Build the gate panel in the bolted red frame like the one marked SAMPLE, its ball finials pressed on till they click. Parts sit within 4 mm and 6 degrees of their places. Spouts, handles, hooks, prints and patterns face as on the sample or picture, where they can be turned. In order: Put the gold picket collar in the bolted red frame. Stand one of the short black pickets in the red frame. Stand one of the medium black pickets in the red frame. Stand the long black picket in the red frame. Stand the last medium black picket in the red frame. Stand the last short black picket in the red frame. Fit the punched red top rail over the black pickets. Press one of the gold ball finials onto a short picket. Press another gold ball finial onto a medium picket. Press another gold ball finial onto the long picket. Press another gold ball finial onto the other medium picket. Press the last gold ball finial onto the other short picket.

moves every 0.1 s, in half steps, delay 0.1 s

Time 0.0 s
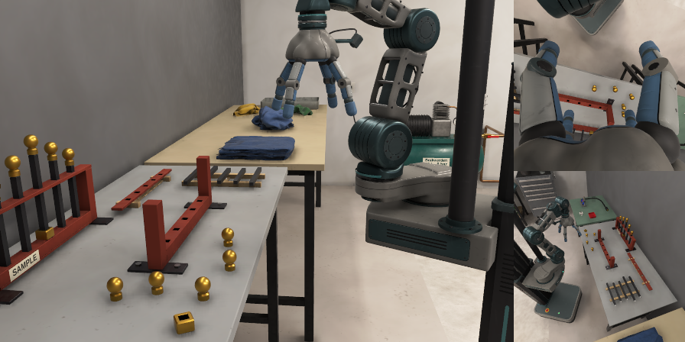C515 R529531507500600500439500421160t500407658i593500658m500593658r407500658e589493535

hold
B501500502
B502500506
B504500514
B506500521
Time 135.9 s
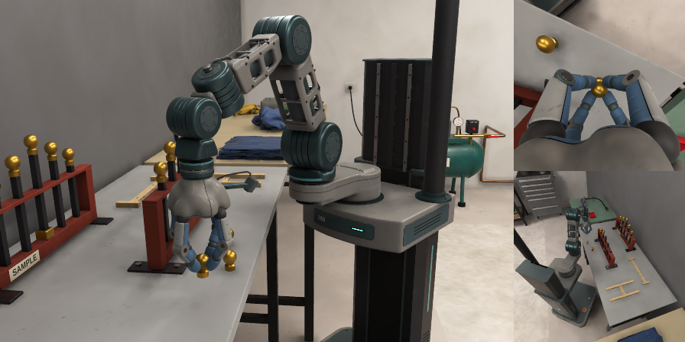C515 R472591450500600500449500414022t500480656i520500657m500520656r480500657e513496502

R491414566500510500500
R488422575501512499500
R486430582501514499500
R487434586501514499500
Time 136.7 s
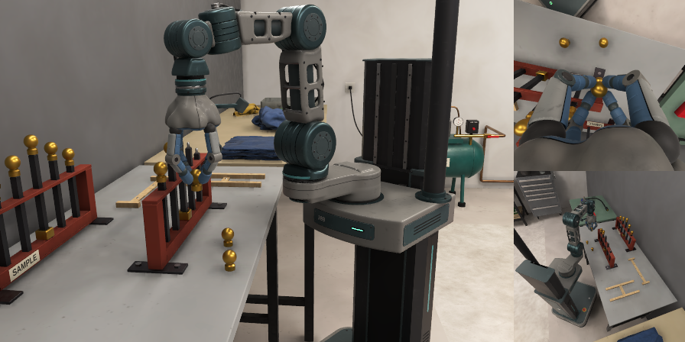C515 R467559481500600500435500424022t500480656i520500657m500520656r480500657e523490526

R484436589501516499500
R484436589501516499500
R484438586501516499500
R484438586500516500500
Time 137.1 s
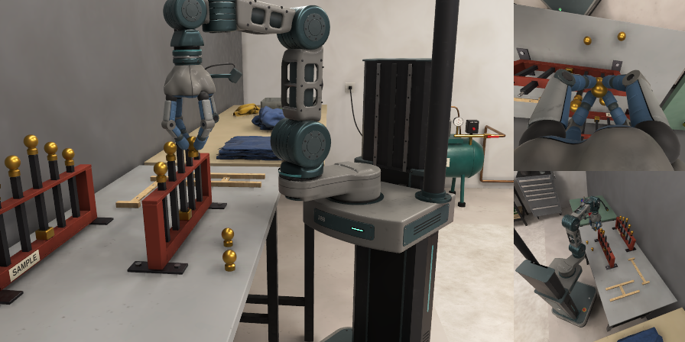C515 R464547497500600500428500431022t500480656i520500657m500520656r480500657e527490534

R481440586500514500500
R482446583501510499500
R478466573501506499500i459501469
R474488563
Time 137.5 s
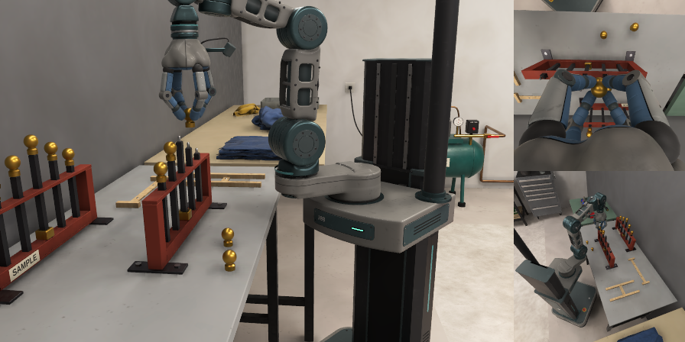C515 R460533517500600499421500439022t500480656i520500657m500520656r480500657e525490539

R469516546
R468536530
R473540515
R481532506
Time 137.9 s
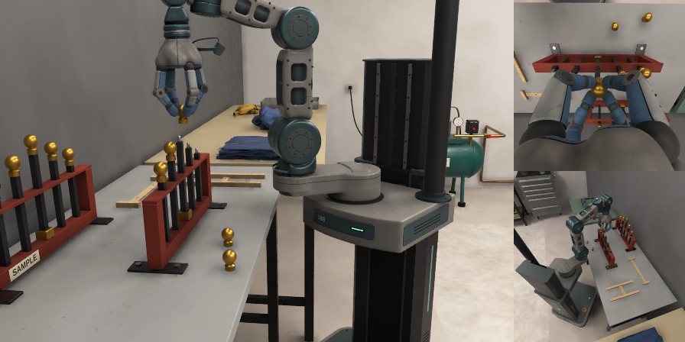C515 R454535528500600500420500440022t500480656i520500657m500520656r480500657e522490542

R490516504
hold
hold
hold
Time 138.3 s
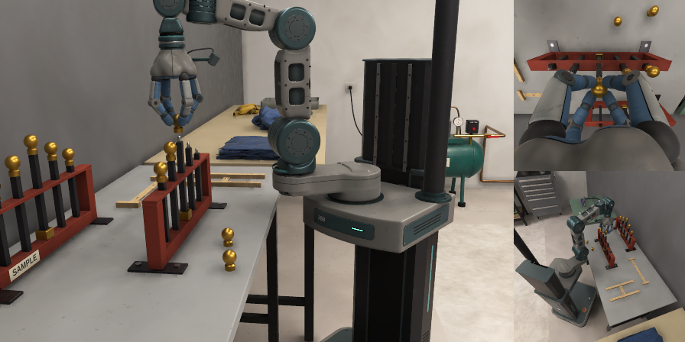C515 R452539529500600500420500440022t500480656i520500657m500520656r480500657e520490542

hold
R501502499501502501500
R501506499
R501508499
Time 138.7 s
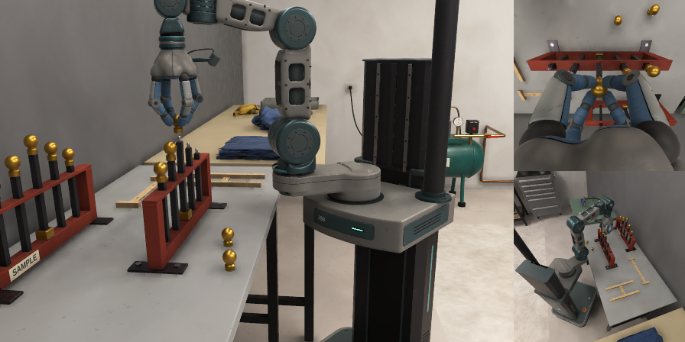C515 R452540529500600501419500441022t500480656i520500657m500520656r480500657e521490542

R500508500
R500512500
R501516501
hold
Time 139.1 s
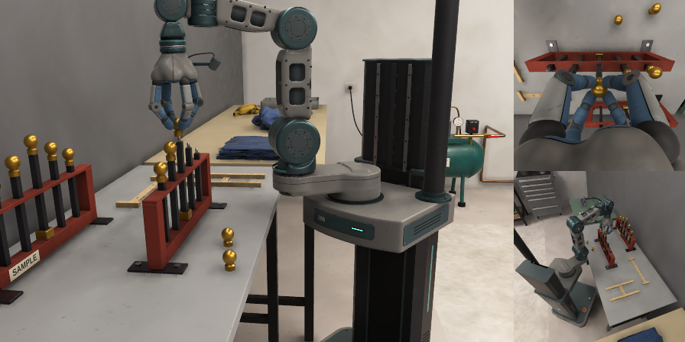C515 R452542529500600501419500441022t500480656i520500657m500520656r480500657e521490542

R500502500t500524486i459501469r541501470
hold
hold
R500508500
R500516500i458501469r541501470
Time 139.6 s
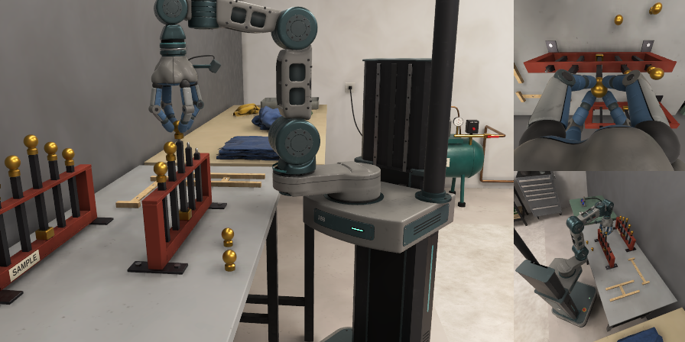C515 R452543529500600500419500441022t500480656i520500657m500520656r480500657e522490542

R499520499i458501468r541501470e506500486
R500520500e508500479
R501526499i459501469m499463473r541501470
R499530501t500525484i460500471
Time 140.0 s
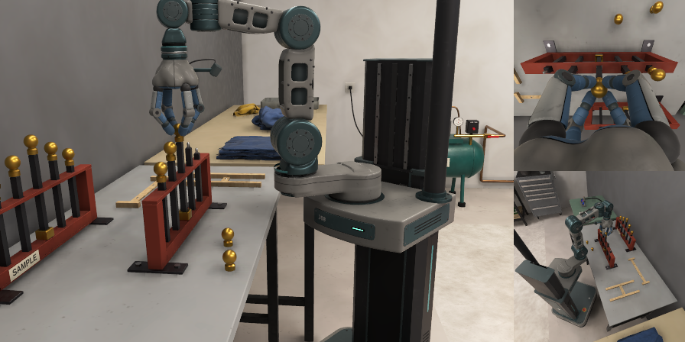C515 R452545529499600500419499441021t500480656i520500657m500520656r480500657e523490540

R499532501
R499534499
hold
hold
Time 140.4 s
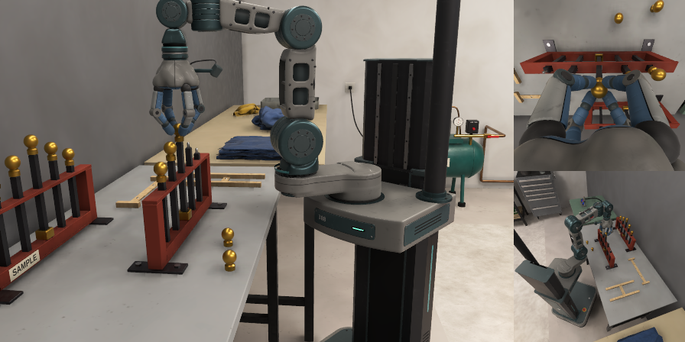C515 R452545529498600500419498441021t500480655i520500656m500520656r480500657e523490540

R499524499t500519490i468500480m500471482r532500480
R499514499t500507497i488500495m500489495r512500495
R499508499500500497500t500499500i501500500m500501500r499500500e499500484
R500502500t500497500i503500500m500503500r497500500e504500475
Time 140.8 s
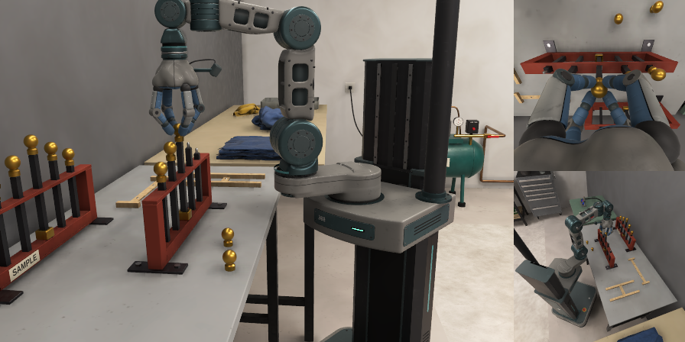C515 R452545529499600500419499441022t500479655i520500657m500521656r479500657e523490539

Rt500496500i504500500m500504500r495500500e504498480
Rt500485501i515500500m500514501r484500500
hold
R500500500t500492501r491500500
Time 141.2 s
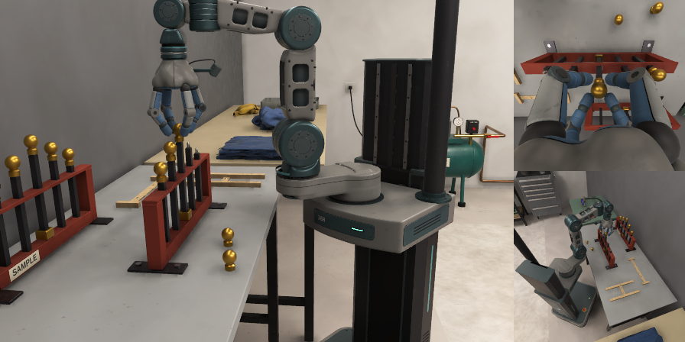C515 R452545529499600500419499441043t500468656i530500657m500530657r468500657e523490536

R500498500t500498501i504500500
R500484500
R500466500
R501446499
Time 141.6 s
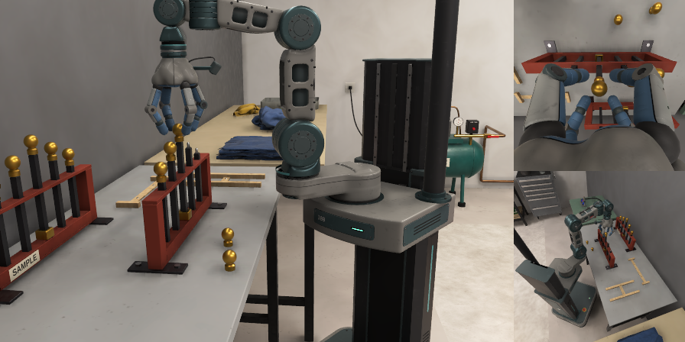C515 R452543529499600500419499441054t500463657i537500657m500536657r463500657e523490536

R504434496500498500500
R510436485500492500500
R516452474500486500500
R525480460500478500500
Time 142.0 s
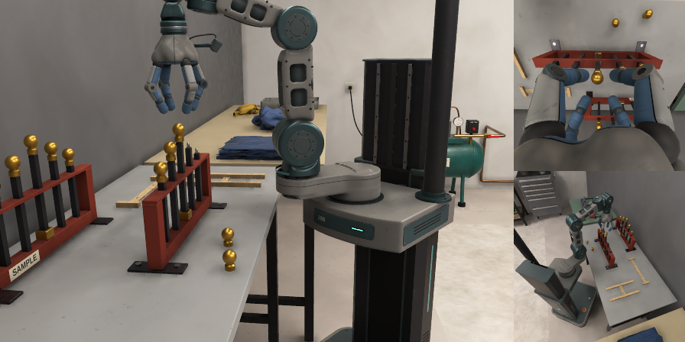C515 R453530527499600500422499438054t500463657i537500657m500537657r463500657e521490536

R534508449499472499500
R542536436499468499500
R545554428500464500500
R549564424500462500500
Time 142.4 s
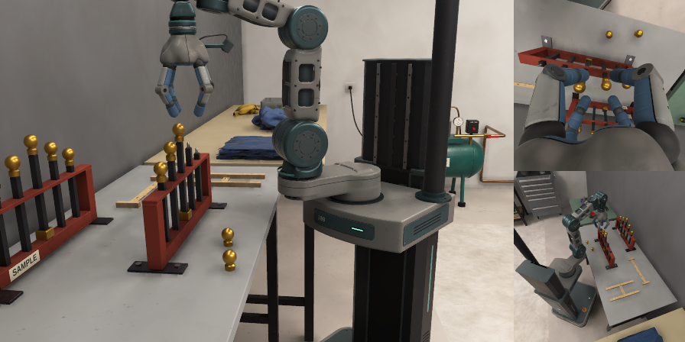C515 R459532517499600499434499425054t500463657i537500657m500537657r463500657e526490534

R548564428500464500500
R534550446500472500500e514502509
R518532467500482500500e493500525
R509522481500490500500e485500533
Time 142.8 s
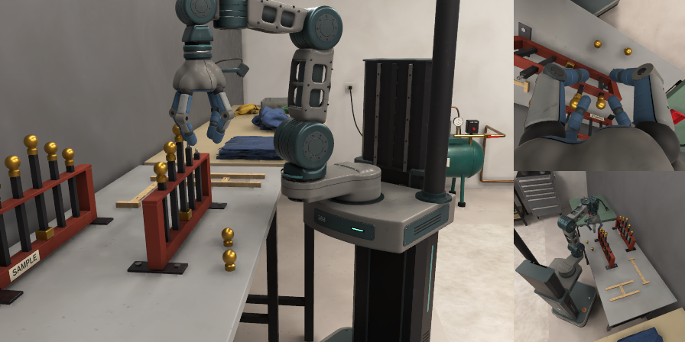C515 R469546502499600500456500410054t500463657i537500657m500537657r463500657e533491534

R512518481500490500500e489500524
R516518477499490499500
R515520478499490499500
R515526475497488500500
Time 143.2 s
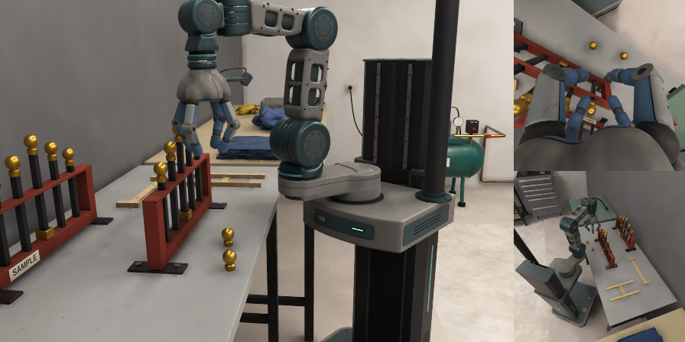C515 R471549498500600500462500408054t500463657i537500657m500537657r463500657e531491538

R524550458499480501500
R533574442500472500500
R533588436500474500500
R529592443500480500500
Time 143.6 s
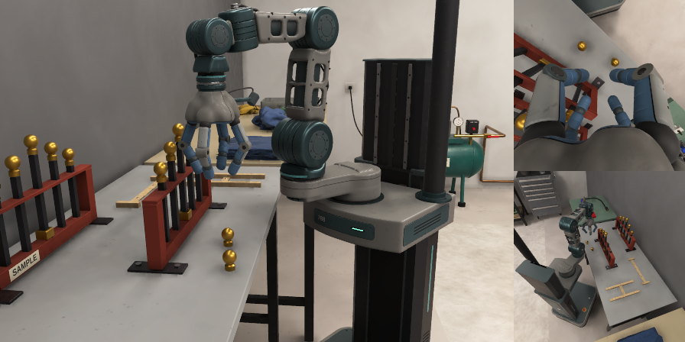C515 R476560490500600499475499403054t500463657i537500657m500537657r463500657e532491536

R524598453
R520600460499496501500
R514594474
R508582485
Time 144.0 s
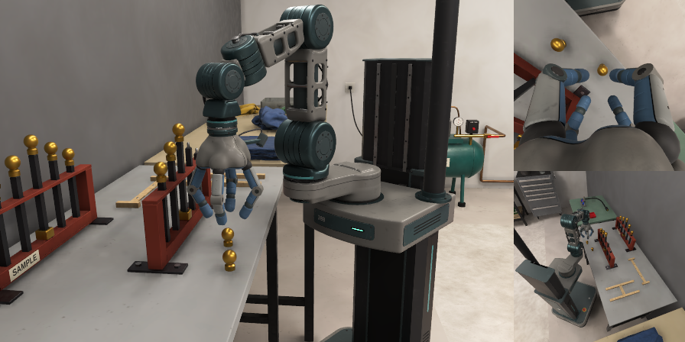C515 R482580479500600500484500401054t500463657i537500657m500537657r463500657e528490529

R503562494
R500540497
R500518500
hold
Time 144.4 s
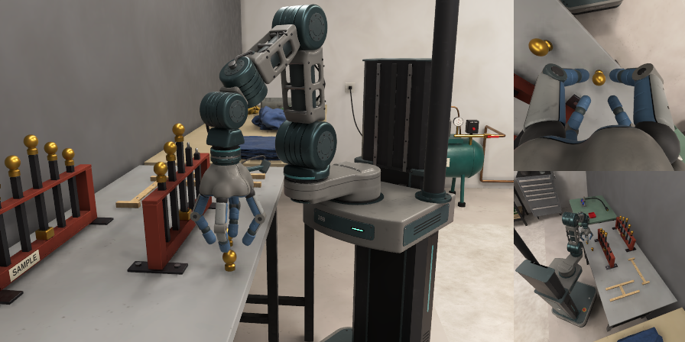C515 R483594477500600499484499401054t500463657i537500657m500537657r463500657e524490523

hold
hold
hold
R497514500501498499500t500505500i496500500m500495500r505500500
R497528500
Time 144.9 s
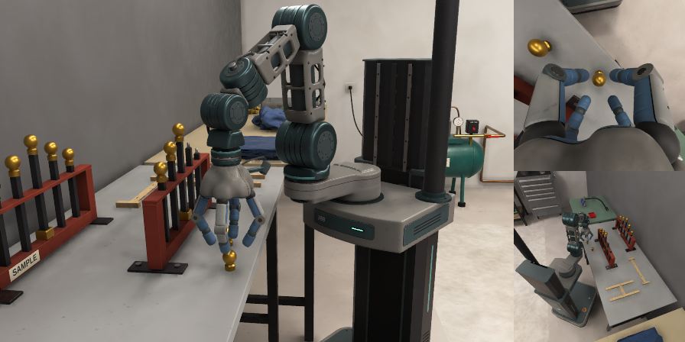C515 R483595477499600499484499401054t500463657i537500657m500537657r463500657e523490523

R497536500501498499500t500505500i496500500r505500500
R501534501500498500500t500505500i496500500m500495500r505500500
R501526501t500505500i496500500r505500500
R500518500t500505500i496500500m500495500r505500500
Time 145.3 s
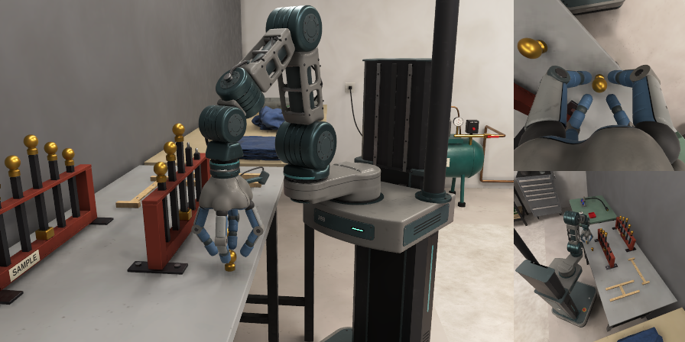C515 R482600477500600500486500401044t500469657i533500657m500532657r468500657e520491519

Rt500505500i496500500m500495500r505500500
R500502500t500505500i496500500m500495500r505500500
Rt500505500i496500500m500495500r505500500
Rt500505500i496500500m500495500r505500500
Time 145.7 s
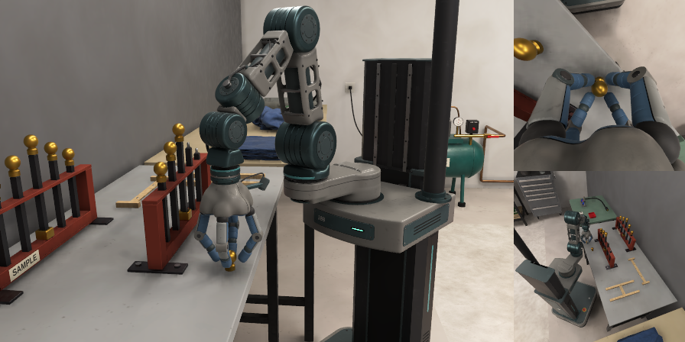C515 R482604477500600500486500401032t500475657i528500657m500526657r474500657e519491518

Rt500499500i496500500m500495500r505500500
R500500500t500499500i496500501m500501500r500500499
Rt500502499i501500500m500498499r501500499
Rt500514494i485500493m500483492r517500492
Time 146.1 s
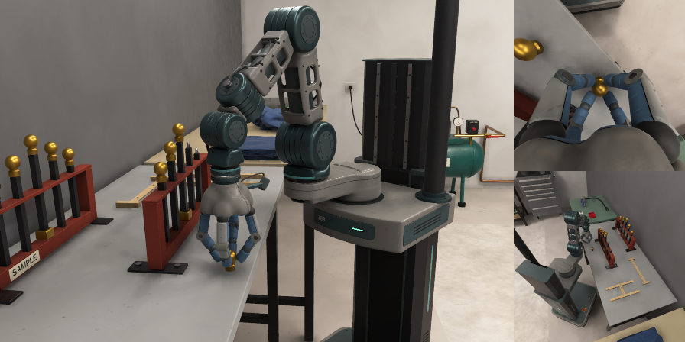C515 R483603477500600500486500401027t500477658i524500658m500523658r478500658e519491518

R500496500t500523488i470500482m500468481r532500481
R500476500t500525485i465500477m500462475r537500476
R500452503t500525485m500462474r536500475
R501428513500502500500i466500477m500463475
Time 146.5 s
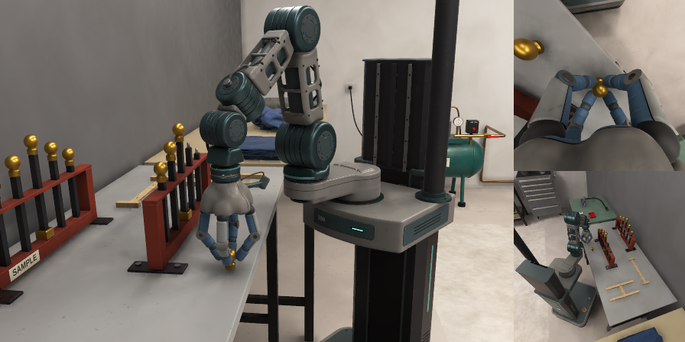C515 R483602477500600500486500401022t500480657i522500656m500521657r480500657e520491519

R501412524500504500500t500525485i464500476m500461473r537500474
R499404542500508500500t500527483i462500473m500459470r540500471
R498406559501514499500
R496414572501522499500
